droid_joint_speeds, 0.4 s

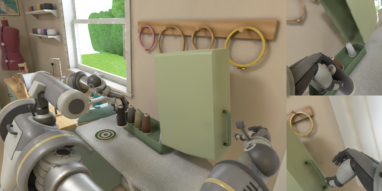R joints 103 90 -55 86 -48 38 -156, 697 -477 1150, 48 78 -40, 88 -44 19, 44, tips 12 11 104, 18 68 105, 4 68 105, -10 68 102, -24 70 91. L joints 134 60 -84 125 -101 61 -127, 633 116 1049, 5 -24 -97, -92 36 -14, 39, tips 13 -13 105, 18 -64 105, 3 -65 105, -10 -58 103, -23 -59 92. Torso joints 129. Camera 81 -680 1478, 63 70 -34, 75 -66 1

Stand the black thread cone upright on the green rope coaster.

[0.00, 0.00, 0.00, 0.00, 0.00, 0.00, 0.00, 0.45, 0.000, 0.000, 0.000, 0.000, 0.000, 0.000, 0.000, 0.000, 0.000, 0.000, 0.000, 0.000, 0.000, 0.000, 0.000, -0.22, 0.68, 0.07, 0.20, 0.49, -0.25, -0.94, 0.70, 0.000, 0.000, 0.000, 0.000, 0.000, 0.000, 0.000, 0.000, 0.000, 0.000, 0.000, 0.000, 0.000, 0.000, 0.000, 0.000]
